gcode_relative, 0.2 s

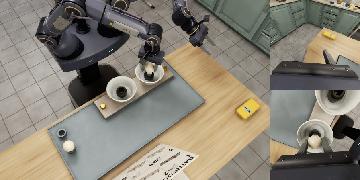R 477 105 137, 0 1 -100, -87 -49 0, 45. L 584 404 178, 74 38 -56, 46 -89 0, 60. Base. Camera 948 -348 1006, -41 31 -86, 59 80 1

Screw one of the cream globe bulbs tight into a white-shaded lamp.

T1 G91 G1 X-0.5 Y-0.5 Z-0.2 A0.1 B-0.2 C-23.6 S40.4
